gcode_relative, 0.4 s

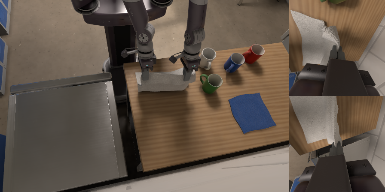R 462 30 190, 35 0 -94, 94 0 35, 3. L 493 226 183, 35 1 -94, 94 -1 35, 6. Camera 875 -119 987, -37 14 -92, 20 98 7

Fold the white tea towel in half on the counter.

T1 G91 G1 X48.8 Y-0.2 Z-48.4 A0.0 B-2.6 C0.4 S4.9
T2 G91 G1 X47.3 Y0.1 Z-43.3 A-0.2 B-3.9 C0.0 S3.2
